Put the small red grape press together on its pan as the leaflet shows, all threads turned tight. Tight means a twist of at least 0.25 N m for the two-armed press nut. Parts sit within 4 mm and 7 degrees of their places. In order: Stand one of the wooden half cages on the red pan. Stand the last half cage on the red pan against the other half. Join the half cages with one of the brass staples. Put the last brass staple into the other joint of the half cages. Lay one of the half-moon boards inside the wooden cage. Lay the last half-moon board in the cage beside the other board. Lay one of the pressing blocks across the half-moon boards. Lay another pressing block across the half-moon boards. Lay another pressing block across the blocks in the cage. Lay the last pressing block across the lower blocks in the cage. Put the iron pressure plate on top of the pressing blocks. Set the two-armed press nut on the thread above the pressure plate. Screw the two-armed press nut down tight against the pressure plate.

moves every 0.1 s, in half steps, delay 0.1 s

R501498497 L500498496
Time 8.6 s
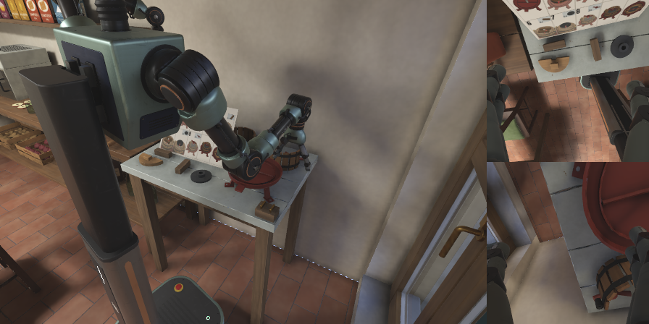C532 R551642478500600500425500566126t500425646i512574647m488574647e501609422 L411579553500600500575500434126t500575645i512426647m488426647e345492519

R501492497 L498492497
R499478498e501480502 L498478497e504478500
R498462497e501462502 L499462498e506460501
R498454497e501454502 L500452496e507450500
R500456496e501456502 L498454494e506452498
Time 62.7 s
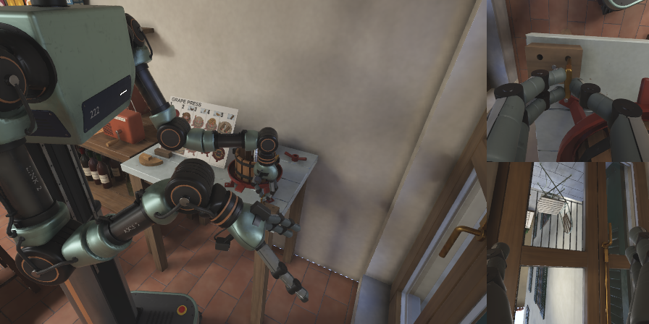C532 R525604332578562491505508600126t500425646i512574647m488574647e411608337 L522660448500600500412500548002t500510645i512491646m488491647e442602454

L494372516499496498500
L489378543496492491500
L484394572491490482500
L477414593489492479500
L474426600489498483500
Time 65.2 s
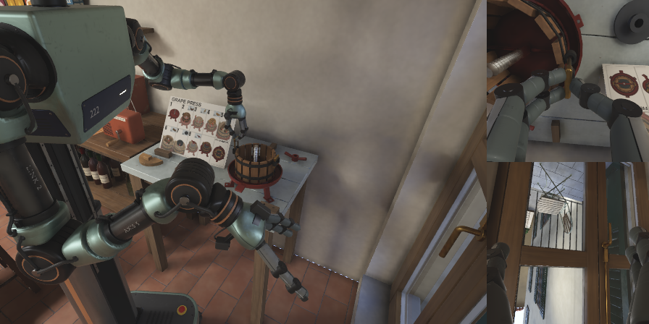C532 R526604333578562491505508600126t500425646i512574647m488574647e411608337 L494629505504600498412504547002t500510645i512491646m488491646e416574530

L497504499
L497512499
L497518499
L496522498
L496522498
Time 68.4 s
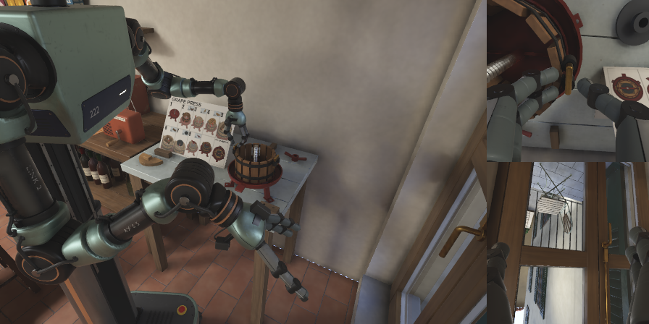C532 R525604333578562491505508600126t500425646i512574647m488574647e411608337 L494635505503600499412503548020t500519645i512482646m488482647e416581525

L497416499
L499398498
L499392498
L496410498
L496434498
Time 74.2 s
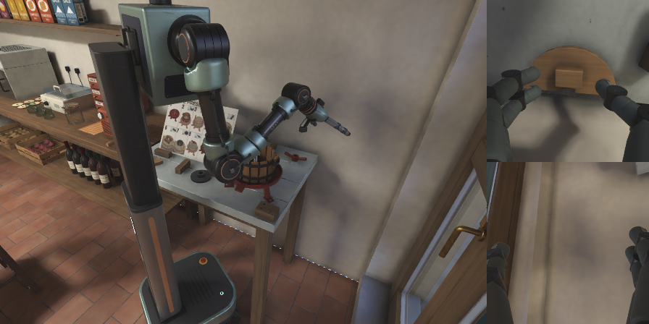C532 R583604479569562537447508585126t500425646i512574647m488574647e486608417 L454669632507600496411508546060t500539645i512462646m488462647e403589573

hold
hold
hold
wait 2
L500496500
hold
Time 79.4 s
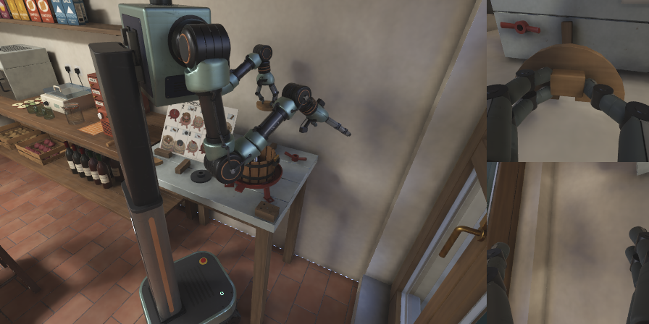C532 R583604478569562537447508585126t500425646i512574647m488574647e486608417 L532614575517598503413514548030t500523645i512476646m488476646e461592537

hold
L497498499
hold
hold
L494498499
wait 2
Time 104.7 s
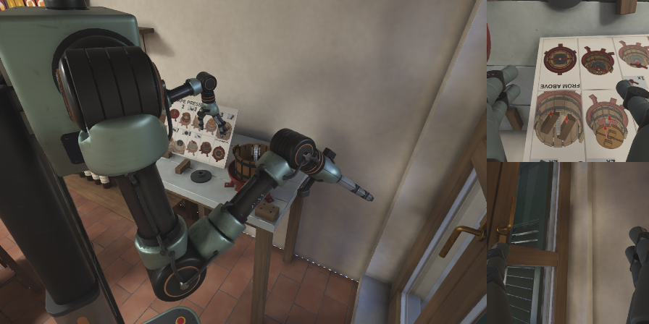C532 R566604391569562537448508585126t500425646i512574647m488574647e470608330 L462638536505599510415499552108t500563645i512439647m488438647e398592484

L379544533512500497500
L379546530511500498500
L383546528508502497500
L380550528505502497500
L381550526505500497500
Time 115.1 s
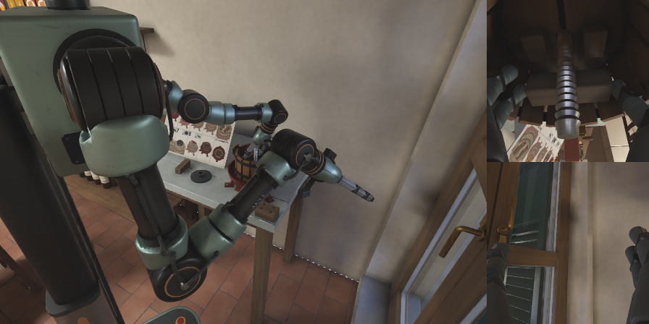C532 R567604390569562537448508585126t500425646i512574647m488574647e469608330 L511649495465592520441494420094t500555645i512439647m488448647e459576455

L494526499495500492500
L494516499492500488500
L493508500494500487500
L494502502496500491500
L496502500
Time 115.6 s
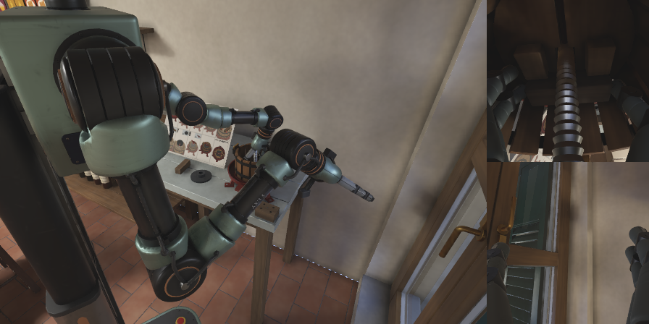C532 R566604390569562537448508585126t500425646i512574647m488574647e469608330 L511654495473595516440496420094t500555645i512439647m488448647e455582454

L499500498499500498500
hold
hold
hold
Lt500507500m500494500
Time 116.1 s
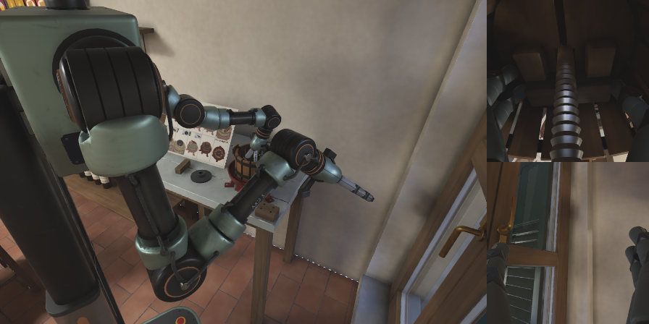C532 R566604390569562537448508585126t500425646i512574647m488574647e469608330 L511655495474595515440496420094t500555645i512439647m488448647e455582454

Lt500508500m500491500
Lt500509499m500490499
Lt500508499m500496499
Lt500508499m500503500
Lm500507500
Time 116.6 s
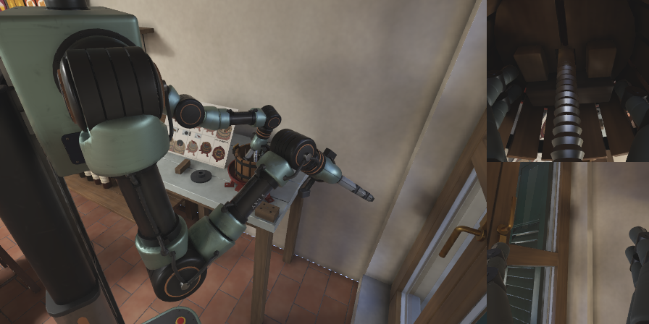C532 R567604390569562537448508585126t500425646i512574647m488574647e469608330 L511655495474595515440497420105t500562645i512439647m488440647e455582454

Lt500506499
Lt500503498m500503500
Lt500500498m500500501
Lt500498498m500499500
Lt500496499m500499500
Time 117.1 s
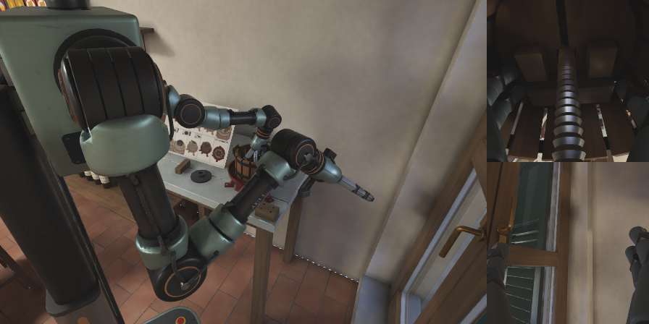C532 R567604390569562537448508585126t500425646i512574647m488574647e469608330 L511655495474595515440496420102t500561644i512439647m488445647e455582454

Lt500496500
Lt500497501
L500496500t500500501
L502492499t500502501
L502482496
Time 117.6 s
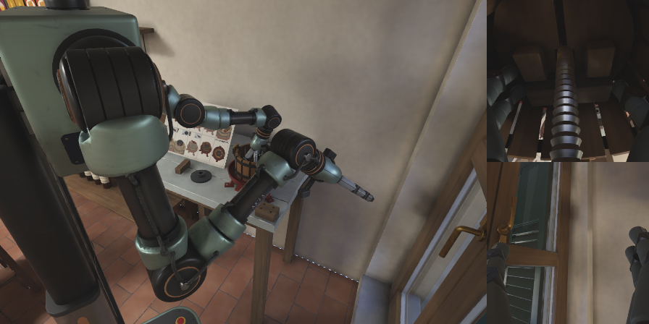C532 R566604390569562537448508585126t500425646i512574647m488574647e469608330 L511654495473595515440496420099t500558645i512439647m488445647e455582455

L502472496
L501468497t500501500
L499466498
L497464499
L497462499
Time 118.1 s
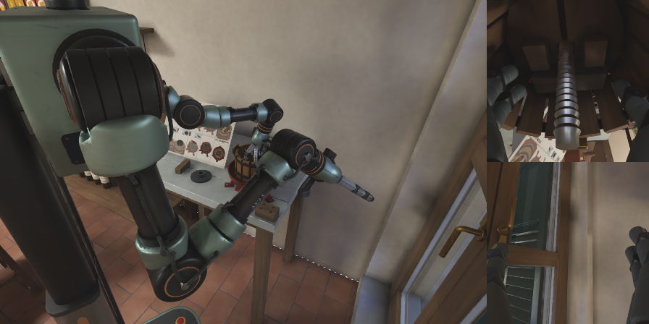C532 R566604390569562537448508585126t500425646i512574647m488574647e469608330 L512647494474595515440496420101t500560645i512439647m488445647e455582453

L497454499
L497442499
L497426499
L497418499
L497428499
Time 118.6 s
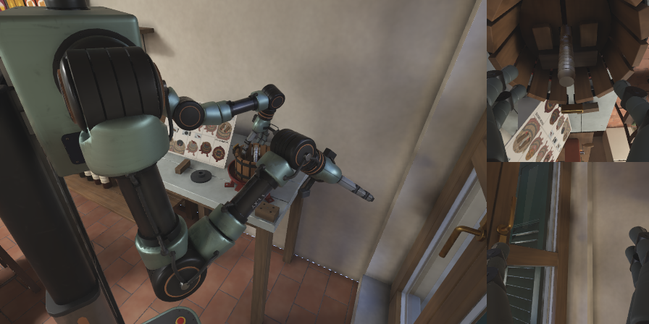C532 R567604390569562537448508585126t500425646i512574647m488574647e469608330 L512633495474595515440497420101t500560645i512439647m488445647e455583452

L497448499
L497476499
L497490499
L497498499
hold
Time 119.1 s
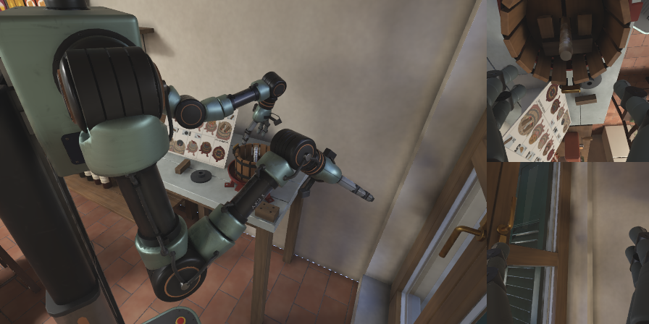C532 R567604390569562537448508585126t500425646i512574647m488574647e469608330 L512624495474595515440496420101t500560645i512439647m488445647e456581452

B500501499
B501506493
B503515481
B506527467
B509539454
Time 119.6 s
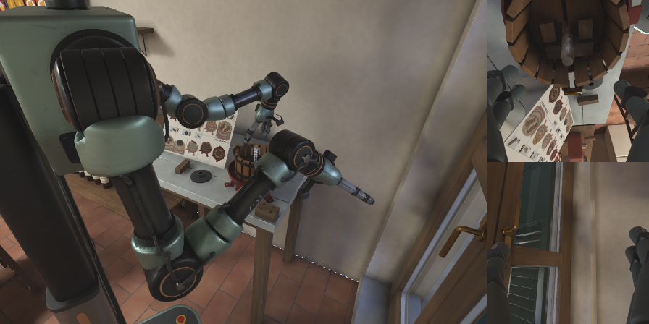C532 R566605387571562533452507588126t500425646i512574647m488574647e465608333 L517623494474595517436497423101t500560645i512439647m488445647e458581455

B511548443
B513555434
B515559429
B516563424
B516562423
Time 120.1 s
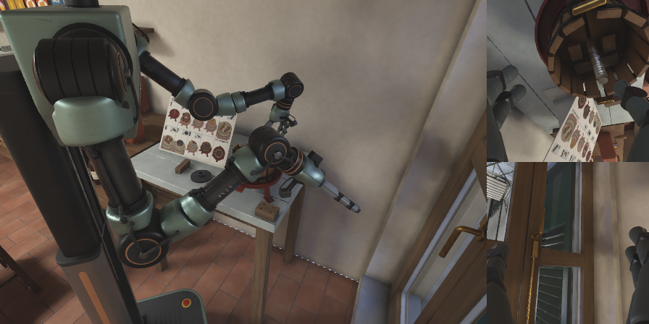C532 R556604381577562515475508596126t500425646i512574647m488574647e447608351 L534624496479595522420496440101t500560645i512439647m488445647e469581471

B516561424
B515556431
B513553436
B510544446
B508534458
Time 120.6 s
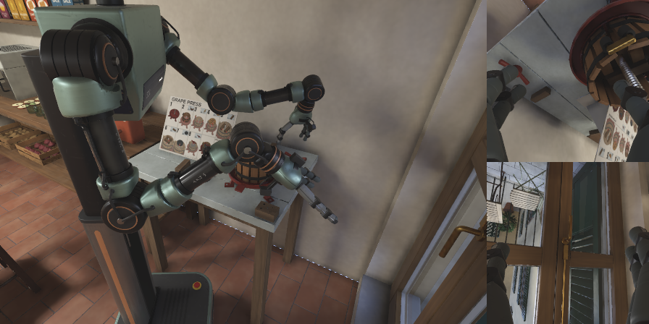C532 R547604375578562496499508600126t500425646i512574647m488574647e432608373 L554624492485595527407496462101t500560645i512439647m488445647e484581484

B505524471
B503514483
hold
hold
hold
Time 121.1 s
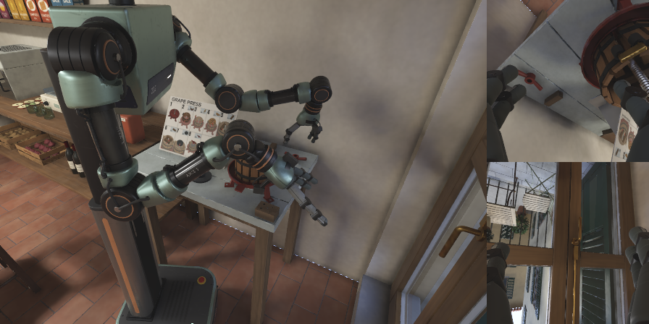C532 R544604373578562491505508600126t500425646i512574647m488574647e430608378 L558624490487595528405496468101t500560645i512439647m488445647e488581486

hold
hold
hold
L497504521t500503501m500493500
L493508540
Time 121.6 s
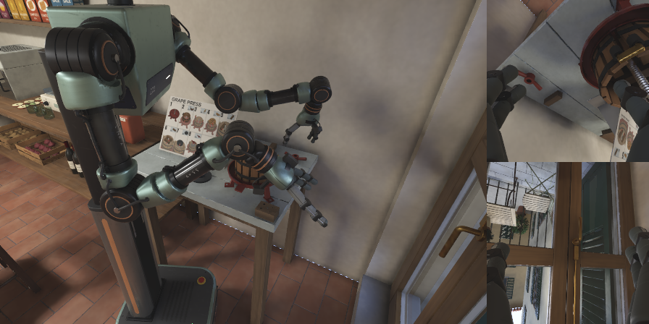C532 R544604373578562491505508600126t500425646i512574647m488574647e430608378 L558624491487595528405496468103t500561645i512439647m488443647e488582487

L487516572497498499500t500502500
L482524602496496500500
L478528624497496502500
L471530633498496504500
L464530633497494507500
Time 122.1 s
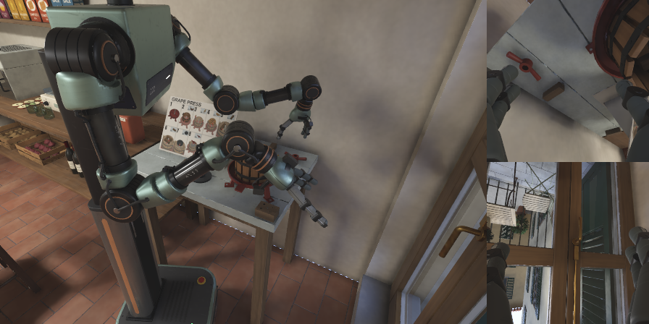C532 R544604373578562491505508600126t500425646i512574647m488574647e430608378 L553631517485596525406494465107t500563645i512439647m488438647e483589505

L458530630497494509500
L449528623498494511500
L439528623498494511500
L431530618498494508500
L429534612
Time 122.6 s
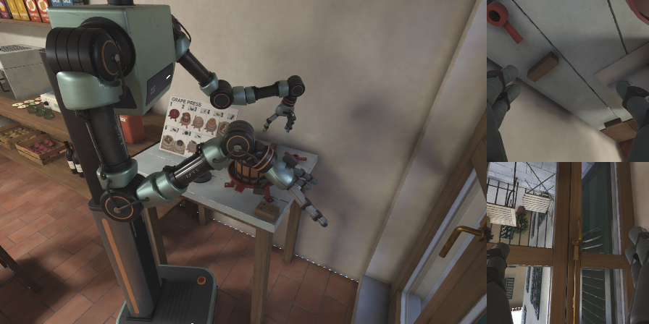C532 R544604373578562491505508600126t500425646i512574647m488574647e430608378 L541638547476595521409486461107t500563645i512439647m488438647e477590526

L423538606
L415540605502498499500
L411540595504498495500
L404542595504500495500
L405540590503502493500
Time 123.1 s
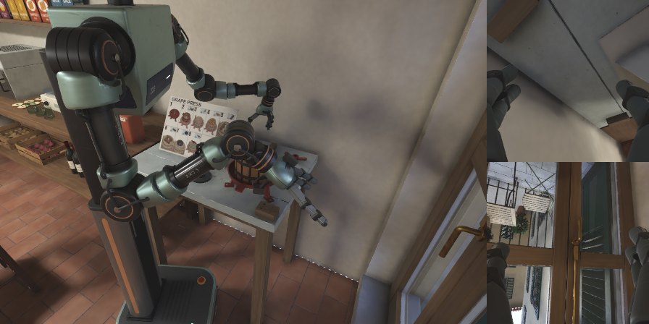C532 R544604373578562491505508600126t500425646i512574647m488574647e430608378 L519649575476595522410487459107t500563645i512439647m488438647e456590549

L404540588503500493500
L403542589506500494500
L400542588506500494500
L398538585503496493500
L394532580501494494500
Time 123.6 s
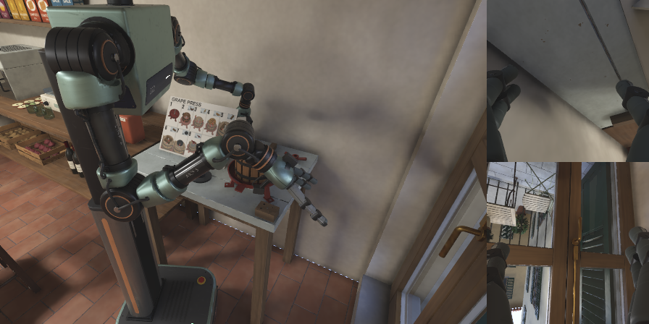C532 R544604373578562491505508600126t500425646i512574647m488574647e430608378 L491662600482595526409494458108t500563645i512439647m488438647e430575570

L387526575501490494500
L384520568500486496500
L380512561498480497500
L375508557498478497500
L372502552498474497500
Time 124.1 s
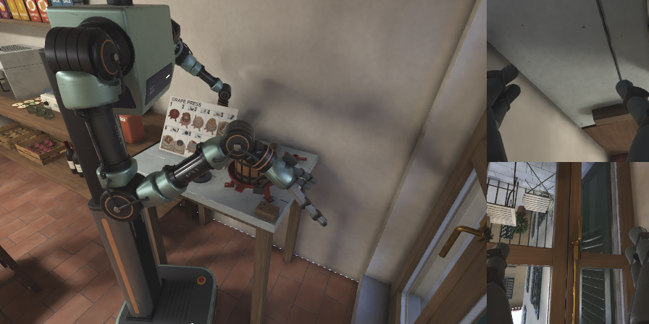C532 R544604373578562491505508600126t500425646i512574647m488574647e430608378 L459668618482596523416497446108t500563645i512439647m488438647e421554580

L371500547498472497500
L377500549497470495500
L389502545495470492500
L406504535497476495500
L428508518499488503500
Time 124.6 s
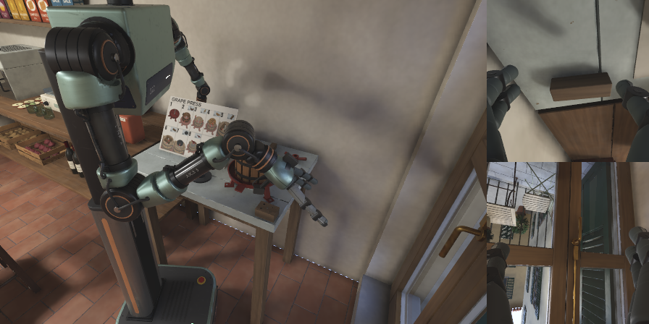C532 R544604373578562491505508600126t500425646i512574647m488574647e430608378 L431668630482597516431499427108t500563645i512439647m488438647e418546582

L457510504500496504500
L478508500
L493504497
hold
hold
